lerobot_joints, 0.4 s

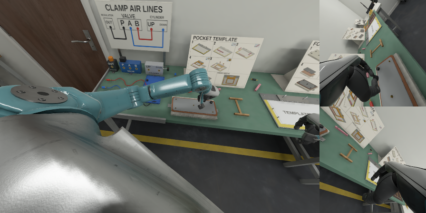R joints 80 55 -80 110 42 -69 47, 556 -269 154, 12 -19 -97, 98 18 9, 29, tips 15 16 125, 16 77 126, 6 44 74. L joints 49 20 -49 99 24 -76 9, 556 86 88, 20 20 -96, -79 61 -4, 4, tips 18 -33 107, 18 -58 109, 7 -45 62. Torso joints 340. Base. Head 38 54. Camera 114 45 536, 46 36 -81, 62 -78 0
{"right_j1.pos": 79.9, "right_j2.pos": 55.4, "right_j3.pos": -79.8, "right_j4.pos": 110.0, "right_j5.pos": 41.8, "right_j6.pos": -68.6, "right_j7.pos": 47.5, "right_grip.pos": 30, "right_thumb_x.pos": 15.2, "right_thumb_y.pos": 16.3, "right_thumb_z.pos": 124.5, "right_index_x.pos": 15.6, "right_index_y.pos": 76.8, "right_index_z.pos": 125.9, "right_middle_x.pos": 6.4, "right_middle_y.pos": 44.0, "right_middle_z.pos": 74.0, "left_j1.pos": 49.4, "left_j2.pos": 20.5, "left_j3.pos": -49.0, "left_j4.pos": 99.2, "left_j5.pos": 23.9, "left_j6.pos": -76.5, "left_j7.pos": 9.2, "left_grip.pos": 4, "left_thumb_x.pos": 17.7, "left_thumb_y.pos": -33.0, "left_thumb_z.pos": 106.6, "left_index_x.pos": 18.2, "left_index_y.pos": -58.1, "left_index_z.pos": 108.5, "left_middle_x.pos": 6.5, "left_middle_y.pos": -44.9, "left_middle_z.pos": 62.5, "t1.pos": 339.8, "forward.pos": 0.0, "left.pos": 0.0, "turn_left.pos": 0.0, "pan.pos": 38.3, "tilt.pos": 54.1}

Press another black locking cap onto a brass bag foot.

{"right_j1.pos": 79.9, "right_j2.pos": 55.4, "right_j3.pos": -79.8, "right_j4.pos": 110.0, "right_j5.pos": 41.8, "right_j6.pos": -68.6, "right_j7.pos": 47.5, "right_grip.pos": 31, "right_thumb_x.pos": 15.4, "right_thumb_y.pos": 16.1, "right_thumb_z.pos": 124.7, "right_index_x.pos": 15.6, "right_index_y.pos": 77.0, "right_index_z.pos": 125.9, "right_middle_x.pos": 6.4, "right_middle_y.pos": 44.0, "right_middle_z.pos": 74.1, "left_j1.pos": 51.6, "left_j2.pos": 15.2, "left_j3.pos": -53.0, "left_j4.pos": 87.4, "left_j5.pos": 33.2, "left_j6.pos": -63.7, "left_j7.pos": -6.4, "left_grip.pos": 0, "left_thumb_x.pos": 17.9, "left_thumb_y.pos": -38.2, "left_thumb_z.pos": 103.8, "left_index_x.pos": 19.7, "left_index_y.pos": -51.7, "left_index_z.pos": 104.4, "left_middle_x.pos": 6.5, "left_middle_y.pos": -45.0, "left_middle_z.pos": 62.4, "t1.pos": 339.8, "forward.pos": 0.0, "left.pos": 0.0, "turn_left.pos": 0.0, "pan.pos": 38.2, "tilt.pos": 54.0}
